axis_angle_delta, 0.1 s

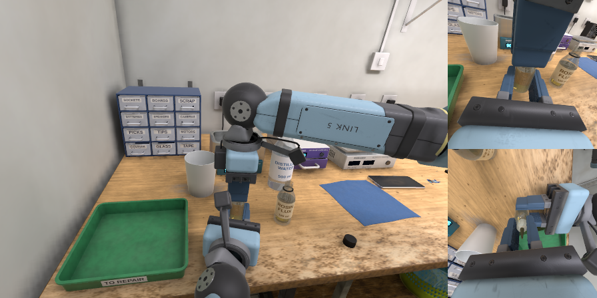R 573 167 110, 1 0 -100, -98 17 -1, 17. L 573 165 57, 95 -32 0, -32 -95 -1, 28. Camera 225 261 363, 90 -16 -41, -16 -99 5

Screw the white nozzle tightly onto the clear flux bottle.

right position: -0.1 0.0 0.0; rotation: 0.37 0.89 -0.27 0.6; gripper: 1.4
left position: 0.1 0.2 0.0; rotation: -0.31 0.39 0.87 0.7; gripper: 2.3
